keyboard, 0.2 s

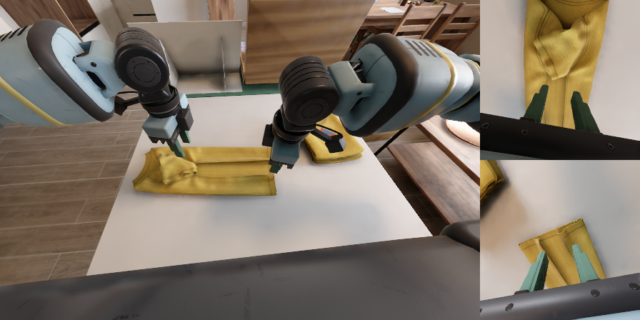R 92 336 239, -1 99 13, -22 12 -97, 40. L -150 320 275, 0 100 4, 15 -4 99, 37. Base. Head -6 54. Camera 1246, 0 81 58, 100 0 0

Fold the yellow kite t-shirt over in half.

R> d3 f3 s7 i1 e6 j1 x2 L> d15 f2 w15 e6
